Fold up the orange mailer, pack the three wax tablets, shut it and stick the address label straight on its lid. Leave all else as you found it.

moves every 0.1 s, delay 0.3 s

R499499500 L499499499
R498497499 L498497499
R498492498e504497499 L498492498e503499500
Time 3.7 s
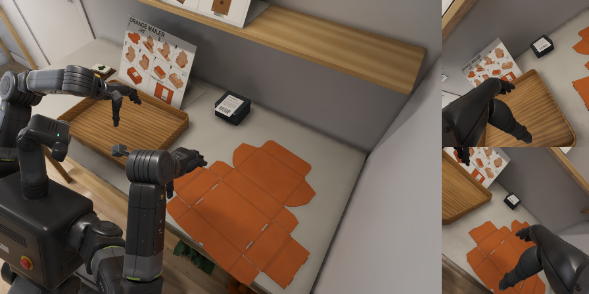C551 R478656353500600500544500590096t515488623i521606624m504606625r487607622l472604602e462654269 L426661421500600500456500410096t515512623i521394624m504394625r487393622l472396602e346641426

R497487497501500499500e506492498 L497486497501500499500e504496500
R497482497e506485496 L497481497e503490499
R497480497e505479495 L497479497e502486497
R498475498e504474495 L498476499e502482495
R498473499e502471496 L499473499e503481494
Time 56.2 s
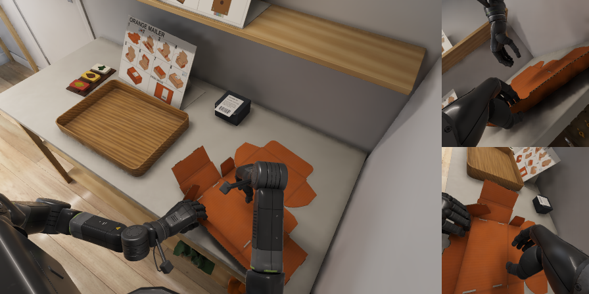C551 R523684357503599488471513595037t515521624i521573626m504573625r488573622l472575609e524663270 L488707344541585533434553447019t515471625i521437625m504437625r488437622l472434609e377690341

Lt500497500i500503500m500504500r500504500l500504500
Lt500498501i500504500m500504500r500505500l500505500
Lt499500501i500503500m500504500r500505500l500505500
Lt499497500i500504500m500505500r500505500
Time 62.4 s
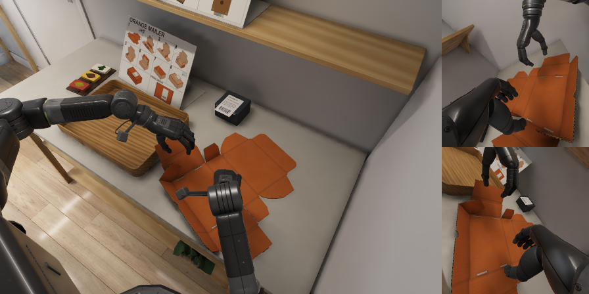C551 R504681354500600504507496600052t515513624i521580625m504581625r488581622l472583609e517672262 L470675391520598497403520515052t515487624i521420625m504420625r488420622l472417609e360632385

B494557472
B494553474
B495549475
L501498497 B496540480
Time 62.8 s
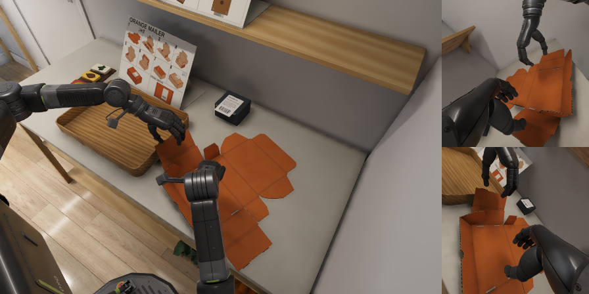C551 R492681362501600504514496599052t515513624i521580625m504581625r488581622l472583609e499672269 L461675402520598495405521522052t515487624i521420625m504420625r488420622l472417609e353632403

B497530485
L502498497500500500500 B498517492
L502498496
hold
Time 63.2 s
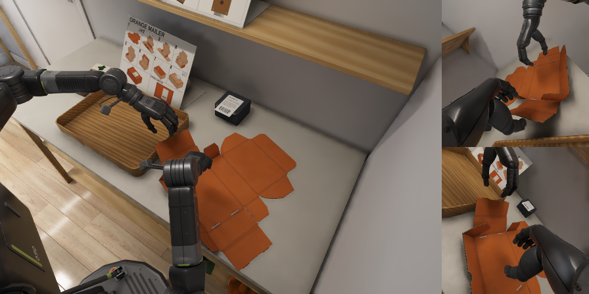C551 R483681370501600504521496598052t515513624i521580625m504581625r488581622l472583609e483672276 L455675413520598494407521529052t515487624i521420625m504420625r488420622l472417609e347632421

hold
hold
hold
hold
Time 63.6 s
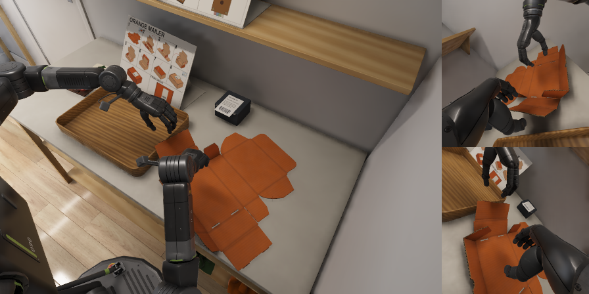C551 R481681372501600504523496597052t515513624i521580625m504581625r488581622l472583609e480672278 L454675414520598494407521530052t515487624i521420625m504420625r488420622l472417609e346632425

hold
hold
hold
hold
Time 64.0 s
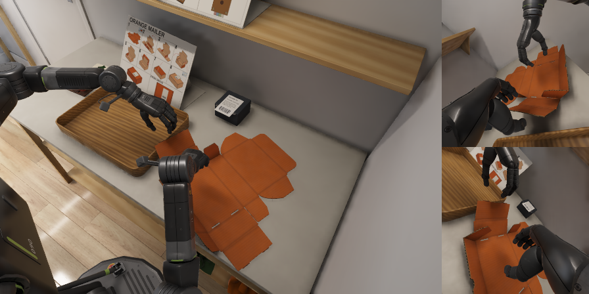C551 R481681372501600504523496597052t515513624i521580625m504581625r488581622l472583609e480672278 L454675415520598493407521530052t515487624i521420625m504420625r488420622l472417609e345632424

hold
Rt500498501i500503501m500497499
Rt500491501i498510501m500484492r500491498l501496500
Rt500483500i496516500m501469475r501472483l503477495
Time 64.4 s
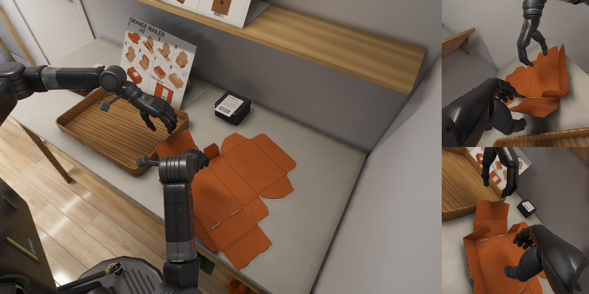C551 R481681372501600504523496597052t515513624i521580625m504581625r488581622l472583609e480672278 L454675414520598493407521530052t515487624i521420625m504420625r488420622l472417609e345632424

Rt500479498i495517499m502468458r502460460l507458476
Rt500483498i498515498m499482463r502471454l506463458
Rm501493476r502488467l503482460
Ri498504498m501499491r501499486l500497475
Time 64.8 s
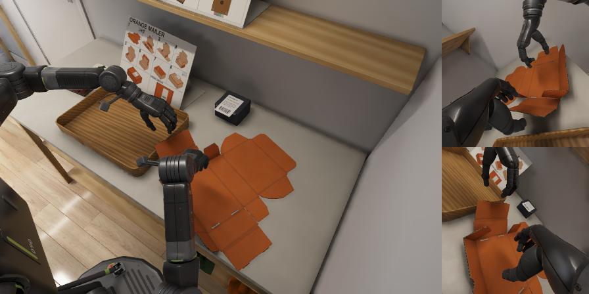C551 R481681372501600504523496597059t515501625i519593626m506556608r488560611l474567607e480672278 L454675414520598493407521530052t515487624i521420625m504420625r488420622l472417609e345632424

Rm501499496r500500496
Rr500501495l500501496
Ri500503499m500500499r500501496
Rr500500498
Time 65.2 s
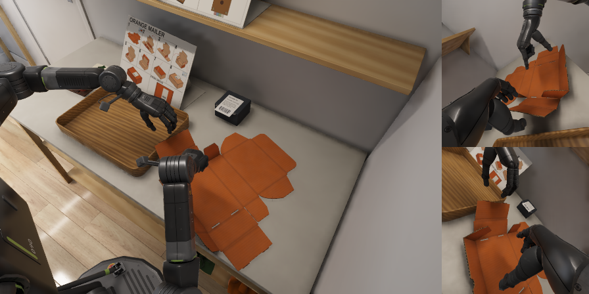C551 R481681372501600504523496597070t515488623i516603625m506544576r490539570l479538562e480672278 L454675414520598493407521530052t515487624i521420625m504420625r488420622l472417609e345632424

R503499491501501500500t500502501i500501500r500500499 L507499491501501502500t500499500l500501500
R510499476502502499500 L523499475502502505500
R516500463503503499500t500506502i500499501 L537500462503503508500i500501500m500501500r500501500
R519501460503504499500t500512503i500492502m500500499r500500499l500500499 L542502457504504509500
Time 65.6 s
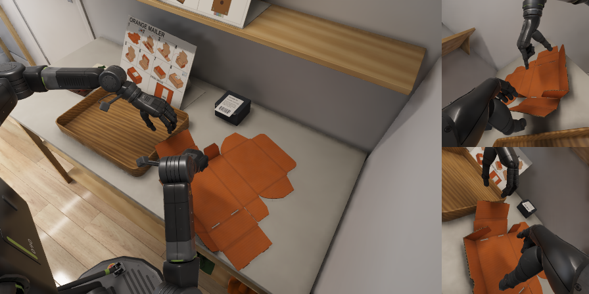C551 R481681372501600504523496597071t515488623i515603625m506543575r490540566l478539560e480672278 L454675414520598493407521530052t515487624i521420625m504420625r488420622l472417609e345632424

R517502462503504499500t500504501i500495501m500500499r499500500l500499500 L541505457505505510500t500498500l500501500e562498494
R515502465503504499500t500504501i500497501 L539508458506505512500t501493500i500503500m500502500r500501500
R514503466503504499500t500511501i500491501m500500498r500500498l501500498 L535513462506505512500t500498500i500501500m500501500r500501500l500501500
R514504469502503499500t500500499i500504498m500500501r500500501l501500500 L527522469505505511500i500501500m500501500l500501500
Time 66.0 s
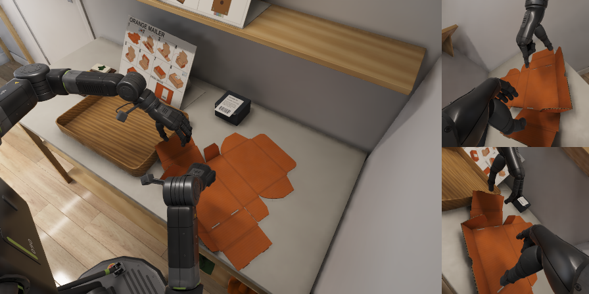C551 R488682358503600508528492596059t515496625i515597626m506544574r490540565l478539559e481674265 L468676400508600497407509536050t515486624i521421625m504421625r488420622l473418609e363633425

R513504470502503499500t500498498i500504498m500500501 L519534477504504508500
R512505473503504499500t500496498i500504498r500500501l500500501 L510545487
R511506474503504499500t500502499i500497499 L504553493t500501500e508523490
R510507476503504498500t500505500i500495500 L501555497e504524491
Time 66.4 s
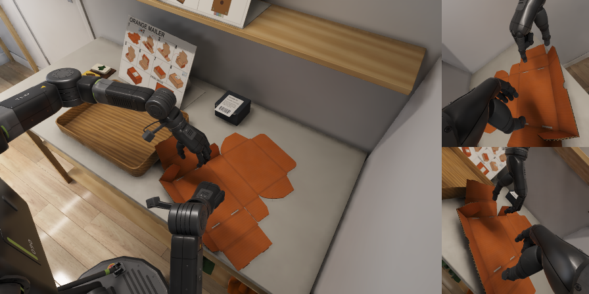C551 R494683345505599512532487594052t515501626i515593627m506543573r490540565l479539559e481676249 L482684386491599504410490542046t515483624i521422625m504422625r488421622l473419609e389633419

R509507479503504498500t500505498i500495497 L500547498t500498500i500501500m500501500r500502500l500502500
R508508480503504499500t500506496i500494496 L500532499500500500500t500493499i500504499m500502499
R508509482502504499500t500512500i500488500m500500499r500500499l500500499 L501518499t500497500i500503500m500504500r500504500l500503500
R507511484502504499500t500499501i500499498m500500501r500500501l501500500 L501514499t501492499i500505499m500503499
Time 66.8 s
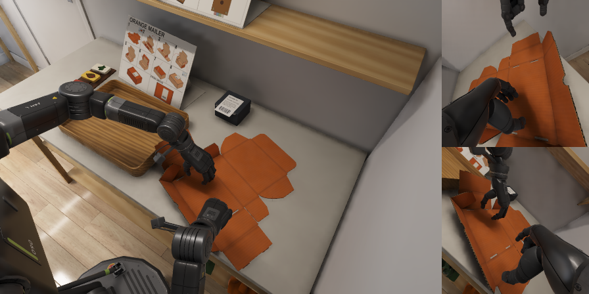C551 R499686334508598516537482591051t515502624i515591625m506544574r490540566l479539559e478676236 L484706383489599506411487543047t515484624i521422625m504422625r488421622l473420609e394642414

R506511486503504499500t500500496i500498492m500500501 L501514499t500501500i500500501m500501500l500501500
R505512488503503499500t500499493i500501492r500500501l500500501 L500515499t500498500i500501500m500501500r500502500l500502500
R504513490503503498500t500506486i500498492 L498517501t501489498i500503500m500502500l500502500
R504514493503504498500t500504491i500497492 L496517502t502479495i500506499m500504500
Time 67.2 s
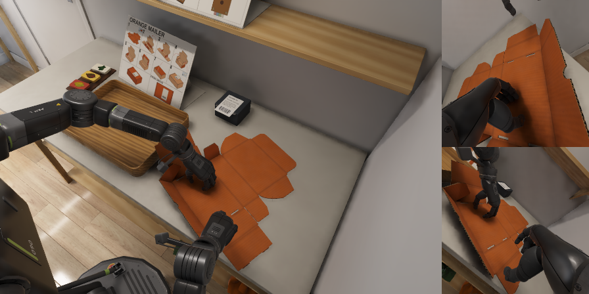C551 R503691327510598519542479588040t515508624i516583622m506543574r490540566l479539559e474676226 L485714382489599505411488543035t515477624i521428624m504426624r488425622l473423609e396647411

R503518496503505499500t500504492i500496493m500500499 Lt500504501i500493502m500497502
R503526498504505498500t500504499i500496500r500500499l501500499 L493515503i500490503m500495503
R501534499504505497500t501511497i501491499m500500497r500500497l501500497 Li500488504m500493504
R501541500504506497500t500501499i500500499m500500501r500501500l501500500 L493515503t499505501i500486504m499492504
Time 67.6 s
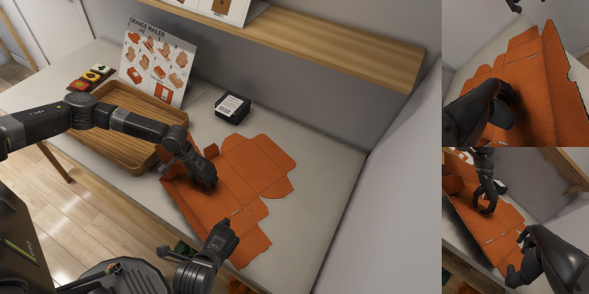C551 R505696323513596523546473585034t516513611i516580610m506544575r490540566l478539560e468676219 L487715381492600504410491543015t517464621i521436622m504432623r488427622l473424609e396648410

R498537506503505498500t500504498i501496497m500500499r500501499l500500499 Li500485504m499492504
R491522518500502500500t500496499i500504499m500500501r500500501l500500501 Li500484504m499492504
R493506526497500502500r500500501l500500501 Li501483504m500492504
R507500526494500504500m500500501 Li501482503m500491503
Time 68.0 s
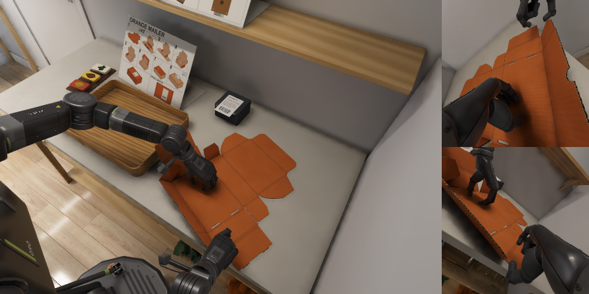C551 R505711322518594528552467579025t516519608i516575608m506543574r490540565l479539559e458682217 L486715381492600505410491543031t515479624i521434623m504431624r488427622l473425609e396648410

R519498524493500505500 Li501481502m500491503
R525495524 Li501480502
R522493526498499501500 Li501479502m499491503
R515493529500495500500 Li501478502
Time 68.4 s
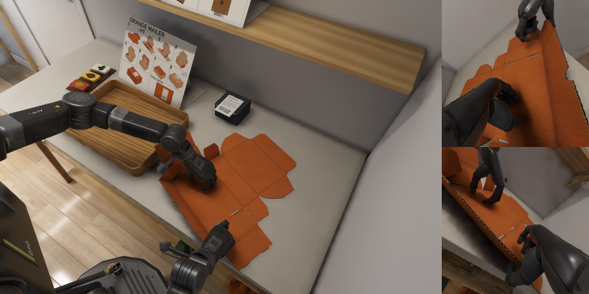C551 R505714331515596523553473580029t516516607i516577608m506544574r490540566l479539560e456687227 L486714382492600504410491543033t515479625i521433625m504429625r488427622l473425609e396648410

R507493531500490500500 Li501477502m499490503
R498494531500485500500 Li501476501
R491494529500482501500t500501500i500499500 Li501475501
R486495524500480502500t500501499 Li501475501
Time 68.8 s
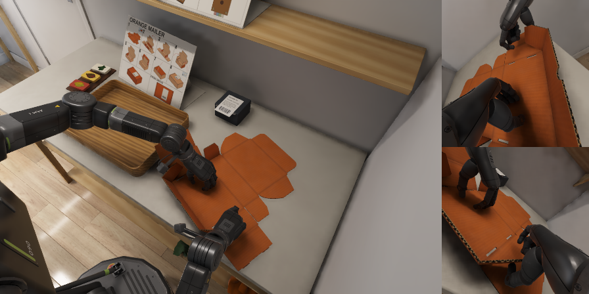C551 R512712342513597521550476583030t516516607i516577608m506544574r490540566l479539560e466686239 L486714382492600504410491543033t515479625i521433625m504429625r488427622l473425609e396648410

R484495519500480503500t500502499 Li501474501m499490503
R482496515500480504500i500499500
R480497513499480504500 Li501473500
R477498509498480504500t501505499i501495498m500500499r500500498l500500499 Li501472500m498491503
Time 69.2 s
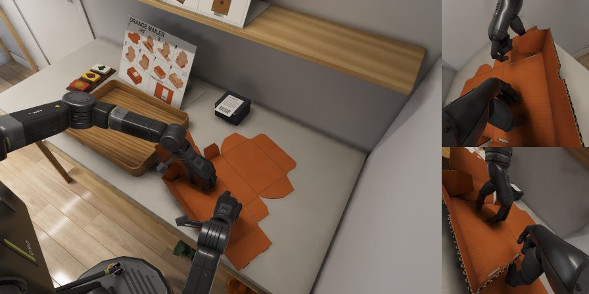C551 R507709353505597523527477594028t516517607i516577608m506544574r490540566l479539560e474682247 L486714382492600504410491543034t515479625i521432625m504428625r488427622l473425609e396648410

R473499506498480505500t501510498i501490497m500500497r500500497l500500497
R471500502498480505500t502516496i502485494r500500497l501500497 Li501473500
R476501500498484504500t502516496i502485495m500500497r500500497l501501497
R488501500499491502500t501494502i499506503m500500502r500500502l500500502
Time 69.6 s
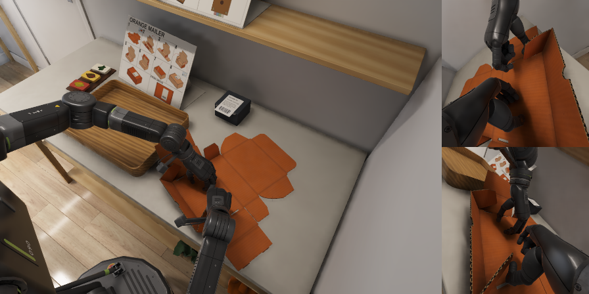C551 R497708357494598521499479598023t515520606i517573607m506544574r490540565l479539559e479677251 L486714382492600504410491544036t515479625i521429625m504427625r488427622l473425609e396648410

Rt500487503m500500502r500500502l500500502 Li501474500
Rt500484504
Rt500490502m500500502r500500501l500500501
Rr500500501l500500501
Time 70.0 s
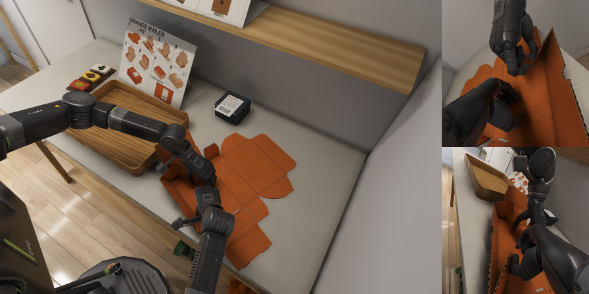C551 R488708357487598517482481596010t517529604i518565605m506543572r490540564l479539558e481676253 L485714382492600504410491544037t515479625i521427625m504427625r488427622l473425609e395648410

R504491502499501499500t500495501i499502500m500500501
R507470503497501497500t501497500i500502500
R517459502497501495500t500497500i499503500
R532466500499502493500i500502500 Li501475501
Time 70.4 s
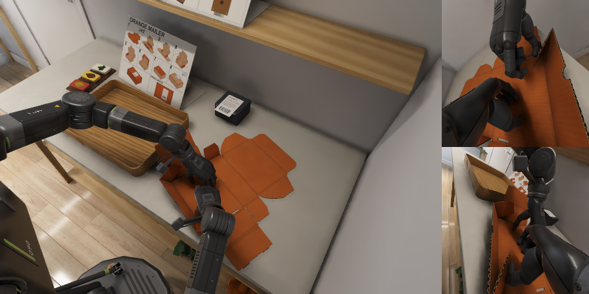C551 R488708357487598517482481597026t516516607i517572607m506543574r490540566l479539559e481676253 L485714382492600504410491544037t515479625i521427625m504427625r488427622l473425609e395648410

R545480497502503492500t499501499i500503500
R552490496503503492500t500503499 Li501476501
R554498494503502493500t500503499
R554507494503502494500
